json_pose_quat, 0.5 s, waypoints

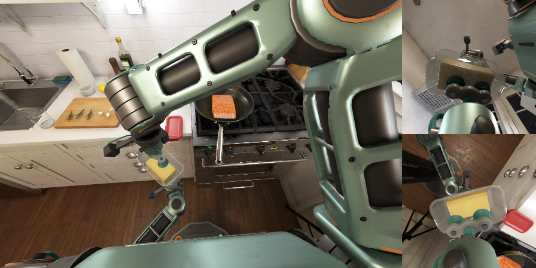R 351 111 1149, -1 2 -100, 71 70 1, 40. L 344 106 1065, 1 0 100, -71 -71 0, 0. Camera 125 -6 1553, 61 -5 -79, -7 -100 0
{"right": {"position": [0.351, 0.111, 1.149], "rotation": [0.009, -0.385, -0.923, -0.007], "gripper": 0.040}, "left": {"position": [0.344, 0.106, 1.065], "rotation": [0.384, 0.003, 0.000, 0.923], "gripper": 0.000}}

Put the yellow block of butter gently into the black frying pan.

{"right": {"position": [0.348, 0.109, 1.121], "rotation": [-0.007, -0.384, -0.922, -0.040]}, "left": {"position": [0.343, 0.106, 1.066], "rotation": [0.384, 0.004, 0.001, 0.923]}}
